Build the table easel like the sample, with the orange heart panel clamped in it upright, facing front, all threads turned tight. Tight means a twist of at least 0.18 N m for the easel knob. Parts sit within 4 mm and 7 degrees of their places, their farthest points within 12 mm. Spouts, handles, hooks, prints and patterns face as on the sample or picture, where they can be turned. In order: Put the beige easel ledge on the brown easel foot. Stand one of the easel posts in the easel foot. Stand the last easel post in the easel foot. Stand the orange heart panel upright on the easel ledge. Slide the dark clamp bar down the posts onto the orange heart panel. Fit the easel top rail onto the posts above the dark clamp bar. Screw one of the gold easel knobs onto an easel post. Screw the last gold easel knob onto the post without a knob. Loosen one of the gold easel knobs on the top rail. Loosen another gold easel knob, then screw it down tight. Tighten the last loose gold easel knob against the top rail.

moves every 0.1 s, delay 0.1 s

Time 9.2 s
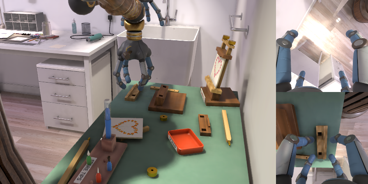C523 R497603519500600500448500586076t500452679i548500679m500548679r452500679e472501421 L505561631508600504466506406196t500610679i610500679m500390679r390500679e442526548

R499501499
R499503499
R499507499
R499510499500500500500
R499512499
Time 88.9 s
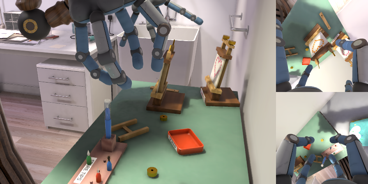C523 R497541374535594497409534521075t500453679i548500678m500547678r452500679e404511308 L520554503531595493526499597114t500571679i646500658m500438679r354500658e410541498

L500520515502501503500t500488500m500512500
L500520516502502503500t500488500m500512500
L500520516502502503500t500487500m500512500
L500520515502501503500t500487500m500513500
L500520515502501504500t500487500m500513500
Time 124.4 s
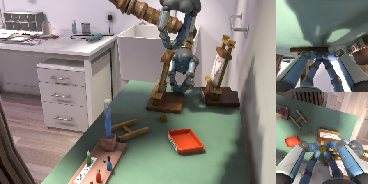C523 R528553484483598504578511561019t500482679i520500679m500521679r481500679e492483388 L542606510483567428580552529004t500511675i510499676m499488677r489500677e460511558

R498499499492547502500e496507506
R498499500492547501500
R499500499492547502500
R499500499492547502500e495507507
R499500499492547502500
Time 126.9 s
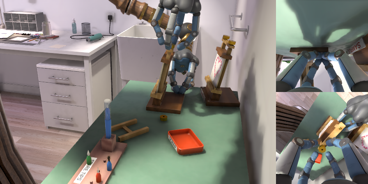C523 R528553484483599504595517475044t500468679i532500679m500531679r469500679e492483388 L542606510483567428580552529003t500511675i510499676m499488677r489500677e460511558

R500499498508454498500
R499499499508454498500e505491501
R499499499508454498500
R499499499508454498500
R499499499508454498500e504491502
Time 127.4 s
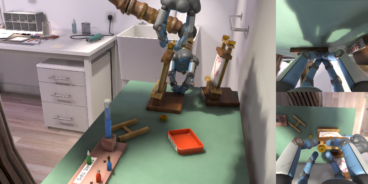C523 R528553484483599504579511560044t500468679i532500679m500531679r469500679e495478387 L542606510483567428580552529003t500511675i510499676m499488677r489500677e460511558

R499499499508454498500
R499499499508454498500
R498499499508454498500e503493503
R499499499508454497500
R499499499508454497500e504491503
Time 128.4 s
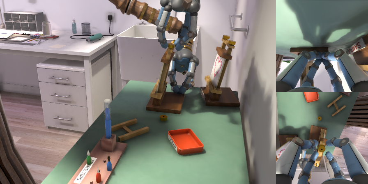C523 R528553484483599504424485564044t500468679i532500679m500531679r469500679e498471386 L542606510483567428580552529003t500511675i510499676m499488677r489500677e460511558

R499499499508454498500e502495503
R499499499508454498500
R499499499508454497500
R498499499508454497500e502495503
R499499499508454498500
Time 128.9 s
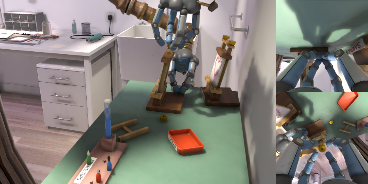C523 R528553485483599504403485479044t500468679i532500679m500531679r469500679e499469386 L542606510483567428580552529003t500511675i510499676m499488677r489500677e460511558

R499499499508454498500
R499499499508455498500t500502500i499500500m500498500r502500500e501496502
R499499498505470498500t500505500i496500500m500494500r505500500
R499499499t500505500
R498500499500501500500t500505500i495500500m500494500r505500500
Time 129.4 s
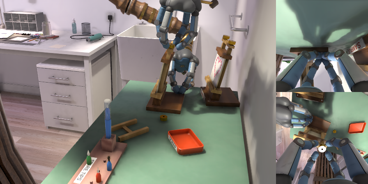C523 R528553484484599504441493420035t500472679i529500679m500527679r472500679e500466386 L542606510483567428580552529003t500511675i510499676m499488677r489500677e460511558

R499499499t500505500i495500500m500494500r505500500
R499499499500502500500t500505500i495500500m500494500r505500500
R499499499t500505500i495500500m500494499r505500500
Rt500505500i495500500m500494499r506500500
Rt500501500i495500500m500499499r506500500
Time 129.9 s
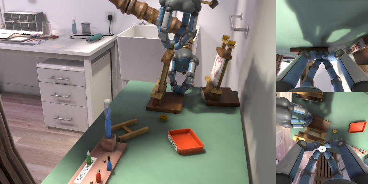C523 R528553484484599504438493422023t500479680i523500679m500521680r479500679e499466386 L542606510483567428580552529003t500511675i510499676m499488677r489500677e460511558

Rt500500499i500500499r503500499
R499500499499505500500t500505497i495500497m500493497r505500497
R499500499498513501500t500509496i490500495m500488495r509500495
R499499499496525501500t500510495i487500493m500485493r512500493
R499499499494538502500
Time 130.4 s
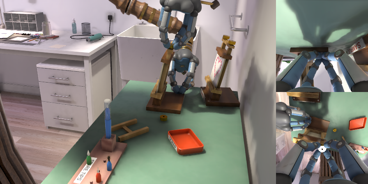C523 R528553484483598504428491432021t500480679i522500679m500520679r481500679e499467386 L542606510483567428580552529003t500511675i510499676m499488677r489500677e460511558

R498499499492544502500i488501494m500487493
R499499499492545502500t500509496m499487493
R499499500492546502500
R499499499492546502500
R499499499492545502500m498487493r510498494e498504503
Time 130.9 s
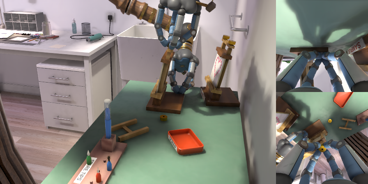C523 R528553484483598504402483510020t500480679i522499678m501519679r482501678e498471387 L542606510483567428580552529003t500511675i510499676m499488677r489500677e460511558

R499499499492546502500
R499499499492547502500e498504503
R499499499492547502500
R499499499492547502500
R498499499492548502500e497506502
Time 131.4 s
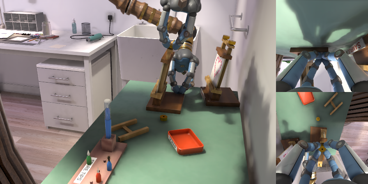C523 R529553484483598504448488584020t500480679i521500678m500519679r481500678e496474387 L542606510483567428580552529003t500511675i510499676m499488677r489500677e460511558

R499499499492548502500
R499499499492547502500
R498499499492547502500e497506504
R499499499492548502500i488502494r510498495
R499500499492548502500
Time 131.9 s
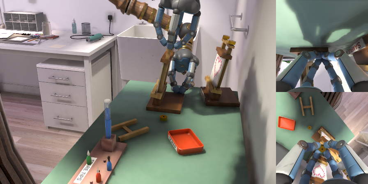C523 R528553484483598504535502593020t500480679i521500678m500519679r481500678e495478387 L542606510483567428580552529003t500511675i510499676m499488677r489500677e460511558

R499499499492547502500e497506504
R499499499492547502500
R499500499492547502500
R498500499492548502500e496507505
R498499499492548501500
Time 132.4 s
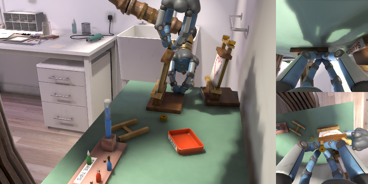C523 R528553484483598504595515528020t500480679i521500678m500519679r481500678e492483388 L542606510483567428580552529003t500511675i510499676m499488677r489500677e460511558

R499499499492547501500
R499500499492547502500e496507506
R499500499492547502500
R499499499492548502500
R498499499492548502500t500506496i492501496m499491495r507498496e494509506
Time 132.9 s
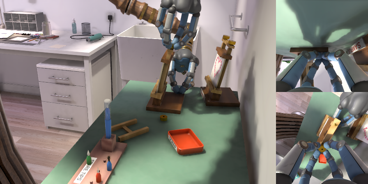C523 R528554484483598504579516441020t500480679i521500678m500519679r481500678e489487390 L542606510483567428580552529003t500511675i510499676m499488677r489500677e460511558

R498500499492547502500t500502499i498500499m500497499r502499499
R498500499492547501500t500499500i501500500m500501500r499500500e495507507
R499499500492547501500t500499500i501500500m500501500r499500500e492511510
R498500499492547502500t500498500i502500500m500502500r498500500
R498500499494534502500t500498500i502500500m500502500r498500500
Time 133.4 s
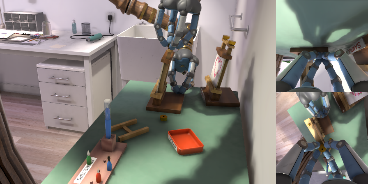C523 R528553484483598505500505400023t500478679i523500679m500521679r479500679e485494392 L542606510483567428580552529003t500511675i510499676m499488677r489500677e461511558

R499499499497515500500t500494500i506500500m500507500r494500500
R499499499499501499500t500490500i509500500m500510500r490500500
R499499499501493500500t500492500i507500500
R499499500504479499500i504500500e513482494
R499499500507463498500e522469487
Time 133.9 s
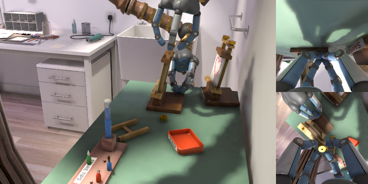C523 R528554485483599504493503400043t500468679i532500679m500531679r469500679e485494393 L542606510483567428580552529003t500511675i510499676m499488677r489500677e461511558

R500499497508454498500
R499499498508451498500e510484496
R498499499509451498500m500500499
R499498499508453498500e507488499
R499499499508454498500
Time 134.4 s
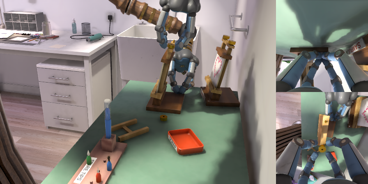C523 R528554484484599504568514428044t500468679i532500679m500532679r469500679e490486389 L542606510483567428580552529003t500511675i510499676m499488677r489500677e460511558

R500499499508454498500
R499499499508454498500e506489501
R499498499508454498500
R499499499508454498500
R499499499508454498500e505491502
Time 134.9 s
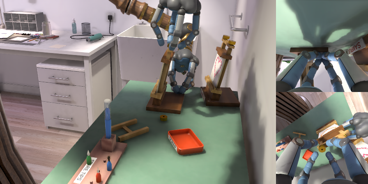C523 R528553485484599505597515518044t500468679i532500679m500532678r469500679e493480387 L542606510483567428580552529003t500511675i510499676m499488677r489500677e461511558

R499499499507454498500
R499499499507454498500
R499499499508454498500e504491502
R499499499508454498500
R499499498508453498500
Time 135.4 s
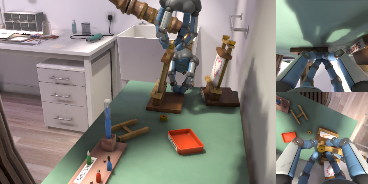C523 R529553484484599504555505583044t500468679i532500679m500532678r469500679e495476387 L542606510483567428580552529003t500511675i510499676m499488677r489500677e461511558

R498500499508453498500e504492502
R499498499508454498500
R499498499508454498500
R499499499508454498500
R499500499508454498500e503493503
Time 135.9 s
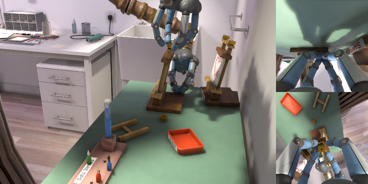C523 R528553484483598504469490595044t500468679i532500679m500532678r469500679e497473386 L542606510483567428580552529003t500511675i510499676m499488677r489500677e460511558

R499499499508454498500
R499499499508454497500
R498499499508454497500e502494503
R498499499508454498500
R499499499508454498500
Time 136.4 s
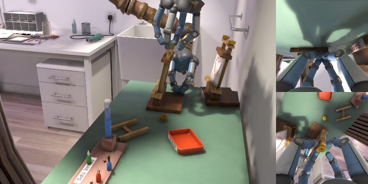C523 R528553484483599504407483534044t500468679i532500679m500532678r469500679e498470386 L542606510483567428580552529003t500511675i510499676m499488677r489500677e460511558

R499500499508454497500e503494503
R499499499508454497500
R499498499508454498500
R499499499508454498500
R499499499508454498500t500502499i499500500r501500500e502495504
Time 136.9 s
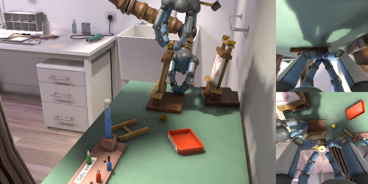C523 R528553484483598504416488447044t500468679i532500679m500532678r469500679e499467386 L542606510483567428580552529003t500511675i510499676m499488677r489500677e460511558

R499499499505469498500t500506499i496500500m500496500r505500500
R499499499502489499500
Rt500504500i495500500m500496500r505500500
R499499499500502500500t500504500i495500500m500496500r505500500
R499499499t500504500i495500500m500496500r505500500
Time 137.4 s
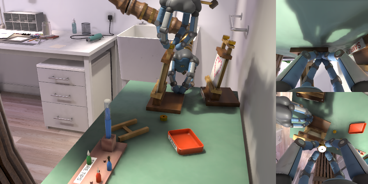C523 R528553484483599504440493420034t500474678i527500679m500528679r474500679e500466386 L542606510483567428580552529003t500511675i510499676m499488677r489500677e460511558

Rt500504500i495500500m500496500r505500500
R499499499500501500500t500504500i495500500m500495500r505500500
R499499499t500504500i495500500m500495500r505500500
Rt500504500i499500500m500495500r506500500
R498500499499505500500t500501500i498500499m500499500r502500499
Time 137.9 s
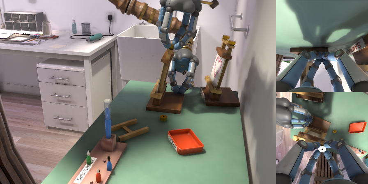C523 R528553485483599504438493422023t500479679i522500680m500522679r480500680e500466386 L542606510483567428580552529003t500511675i510499676m499488677r489500677e460511558

R498500499498512501500t500504498i492500496m500494497r507500496
R498501499496524501500t500508495i485500492m500488493r513500492
R498500499494537501500t500511494i481501490m499484491r517499490
R498499499492544502500
R498499500492546503500
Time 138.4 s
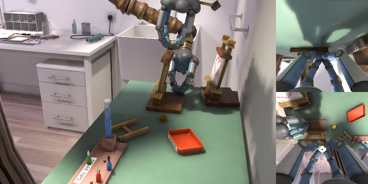C523 R528553484484599504411487457020t500481678i521499679m501520678r481501679e499468386 L542606510483567428580552529003t500511675i510499676m499488677r489500677e460511558

R498499500492547502500i483502491
R498499500492547502500
R497499499492546502500e498504503
R497499499492546502500
R497499500492547502500m497486492r515497492
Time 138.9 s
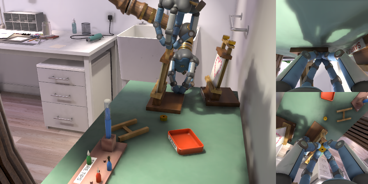C523 R528553485483599504416484552019t500481678i521498679m502520678r482501678e497473386 L542606510483567428580552529003t500511675i510499676m499488677r489500677e460511558

R497499500492547502500e497506504
R497499500492546502500
R497499499493546502500i483505491m495487493r515495492
R498499499493547502500e498506503
R498499499492547502500i483508491m493487493r514493493
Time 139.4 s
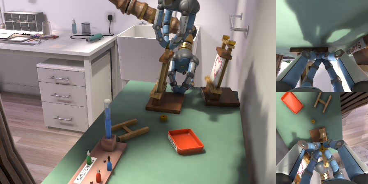C523 R527553485484599504479492598019t500481678i521497679m503519678r483503678e495476387 L542606510482567428580552529003t500511675i510499676m499488677r489500677e460511558

R498499500492547502500
R499499500492547502500t501509495i483509491m491487493r513491493e496507504
R500499499492547502500t501509495i483510491m490487493r513489493
R500499498492548502500t501509495i483512491m488487493e497506503
R500499498492548502500
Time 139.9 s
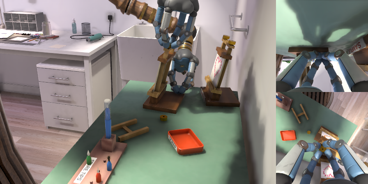C523 R526553485483598504569509572018t500482678i521495679m506519677r484504678e493481388 L542606510483567428580552529003t500511675i510499676m499488677r489500677e460511558

R500499498492548502500t501509495i483514491m485487493r512487493
R499500499492548502500t501509495e496507504 Li494501497
R499500499492548501500t502509495
R500500499494534500500t502509495r511486493
R500501499497515500500t502509495
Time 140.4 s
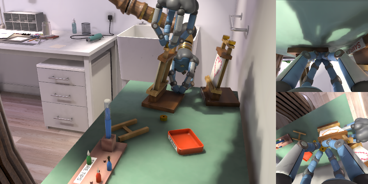C523 R526553485483598505599517503018t500481678i521492678m510519677r486507677e491484388 L542606510483567428580552529003t500511675i509499675m499488677r489500677e461511558

R500501499499505500500t502509495i483517491
Rt502509494m481486492
Rt502510495
Rt502510495
Rt502510495
R498501499t502510495
R497501500499501499500t502510495
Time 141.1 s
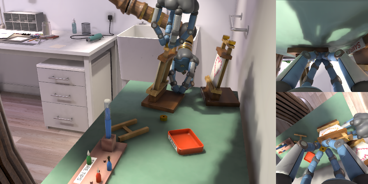C523 R526553485483598505598517497018t500481678i520491678m510519677r486507677e491485389 L542606510483567428580552529003t500511675i509499675m499488677r489500677e461511558

R496502500t502510495
R495502500500501500500t502510495
R496501500500500500500t502510495
R496501500t502510495
R497501500t502510495
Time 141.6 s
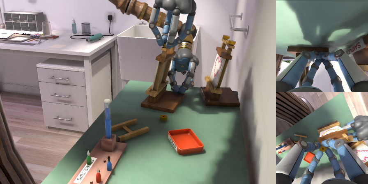C523 R524554486483598504599517500018t500481678i521492678m510519677r486507677e490486389 L542606510483567428580552529003t500511675i510499676m499488677r489500677e461511558

R497501500t502510495
Rt502510495
Rt502510495
Rt502510494
Rt502510494
Rt502509495i484511492m488487494r510490494
Rt501504498i493504497m493494498r504496498
Rt500500501i500501500m499500500r499500500
Rt500499500i501501500m498502500
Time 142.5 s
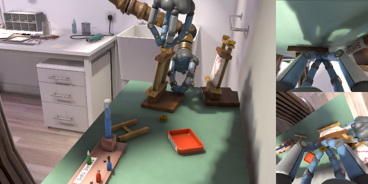C523 R524554486483598504599517499018t500481678i522490679m513519677r486508677e490486389 L542606510483567428580552529003t500511675i510499676m499488677r489500677e460511558

Rt500498500i501502500m497503500r497499500
Rt500497499i501502499m497503500r497499500
Rt500496500i504502500m497505501r495499501
R499500499t500490500i511505500m495512501r484495501
Rt500490501i514508501m492512502r483494502
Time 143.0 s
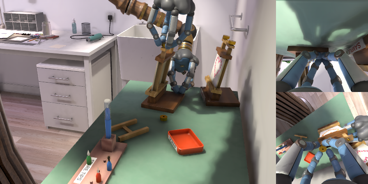C523 R524554486483598504599517498031t500474678i526492678m509525677r479506677e490487389 L542606510483567428580552529003t500511675i510499676m499488677r489500677e460511558

Ri508507501m492508502r488495502
Ri503505501r495497501
Rt500499500m497501500
Ri499503500r499499500
R500493499m499500500r499499500
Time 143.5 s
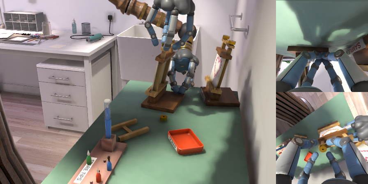C523 R524554486483598504599517498046t500467679i534498679m501533679r468501679e490487389 L542606510483567428580552529003t500511675i510499676m499488677r489500677e460511558

R502484498t500501500i499502500r501499500
R503481494500498499500t500505500i495501500m500496500r505499500
R502485489501496497500i495500500m500495500e504492490
R500497479502493495500i495499500m500495500r504500500e500499477
R500511466502490492500t500503499i495499498m500495498r505500498e494509465
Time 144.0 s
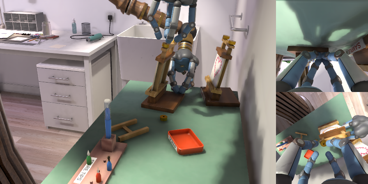C523 R526548482488599505599512504038t500472679i529500679m500529679r471500679e491484383 L542606510483567428580552529003t500511675i510499676m499488677r489500677e461511558

R499520461502487490500t500500501i499500500m500499500r501500500e489514460
R499523462501487490500t500500501e487513462
R498526468500488492500t500499500i501500501e488511470
R496530475499489494500e488511478
R496535484499491496500e490510489
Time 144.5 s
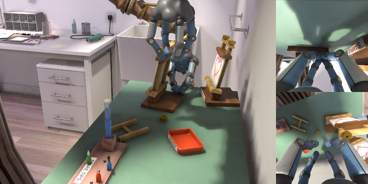C523 R526560465502600506597497526036t500472679i528500679m500528679r473500679e486490365 L542606510483567428580552529003t500511675i510499676m499488677r489500677e460511558

R495540490498492498500e492510498
R494544496497493500500e494512508
R494546501497494502500e495512515
R494546503498496502500e495512519
R494544503498496502500e495511518
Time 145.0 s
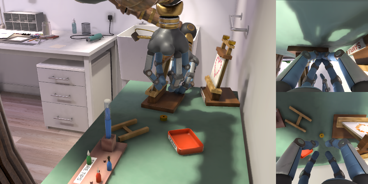C523 R524584462502600502592498539037t500472678i528500679m500528679r473500679e481497365 L542606510483567428580552529003t500511675i510499676m499488677r489500677e460511558

R496540502e495510516
R497535501500499500500
R498525499
R498516498
R499507499
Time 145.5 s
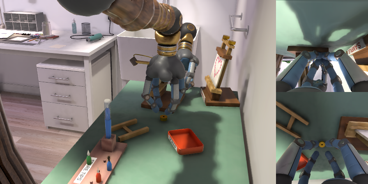C523 R522604463500600500591500542037t500472678i528500679m500528679r473500679e477503373 L542606510483567428580552529003t500511675i510499676m499488677r489500677e460511558

hold
hold
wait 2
R499501499
R500503499
R500506499
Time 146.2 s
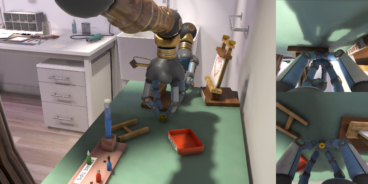C523 R522605463500600500591500542037t500472678i528500679m500528679r473500679e477504373 L542606510483567428580552529003t500511675i510499676m499488677r489500677e460511558

R499508499
R499510499
R499509499
R499506500
R499504499t500502500i497500500m500497500r502500500
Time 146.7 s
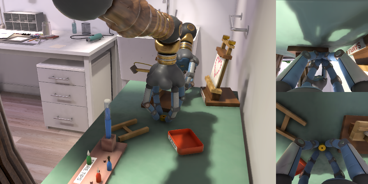C523 R522609462500600500591500542037t500472678i528500679m500528679r473500679e476505375 L542606510483567428580552529003t500511675i510499676m499488677r489500677e460511558

R499502499t500504500i495500500m500495500r505500500
R499501499t500504500i495500500
Rt500504500i494500500m500495500r505500500
Rt500504500i494500500m500495500r505500500
Rt500504500i494500500m500495500r505500500
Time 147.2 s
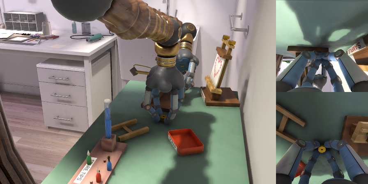C523 R522611463500600500591500542026t500477679i522500679m500523679r478500679e476505375 L542606510483567428580552529003t500511675i510499676m499488677r489500677e461511558

Rt500504501i499500500m500494500r501500500
Rt500501499i495500498m500496498r504500498
Rt500504497i490500495m500492495r509500495
Rt500507495i486500492m499488492r513500493
hold
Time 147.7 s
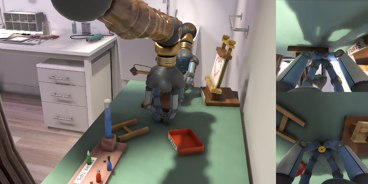C523 R522610463500600500591500542022t500479679i520500680m500520679r479500679e476506375 L542606510483567428580552529003t500511675i510499676m499488677r489500677e461511558

R499499499m500489494
R499495499
R500489499e506493499
R500480499
R499472500500498500500
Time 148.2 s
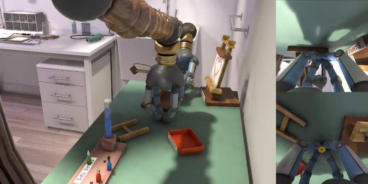C523 R523609463500600500591500542021t500479678i520500679m500520678r479499679e476504374 L542606510483567428580552529003t500511675i510499676m499488677r489500677e461511558

R501464502502494497500
R505459503503490495500e510485484
R506456504503487493500e511482484
R507454504503486492500e511481484
R507454505503485491500e511480485
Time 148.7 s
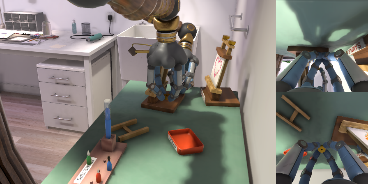C523 R525589464508600505584491554021t500479678i520500679m500520678r479499679e481498366 L542606510483567428580552529003t500511675i510499676m499488677r489500677e461511558

R507455505503485491500e512478486
R506457507502485492500
R507459508501485493500
R506463510500485494500
R505466512500485496500e514477504
